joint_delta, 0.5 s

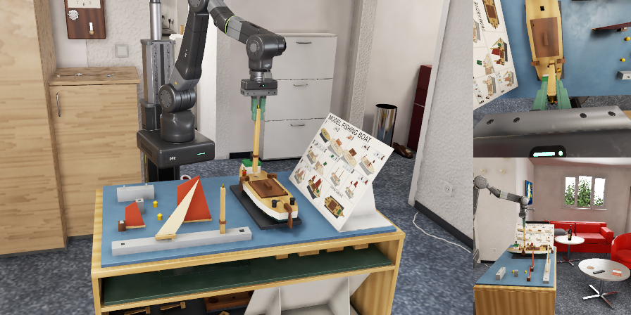R joints -15 31 73 -1 76 27, 576 73 318, 0 -1 -100, -20 -98 1, 13. Torso joints 480. Base. Camera 1787 -701 713, -81 47 -35, 49 87 3

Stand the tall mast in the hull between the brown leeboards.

R473489560505453520487 B500500500
